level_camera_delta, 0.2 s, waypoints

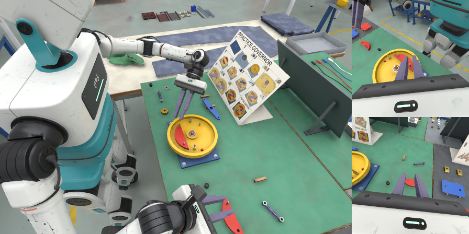R 142 595 162, 71 63 30, 38 0 -92, 30. L 11 611 524, -36 63 -69, -89 0 45, 16. Base. Camera 735, 0 76 65, 100 0 0

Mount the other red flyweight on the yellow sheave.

R510525520498533506500 L480460570500466500500 B500500500
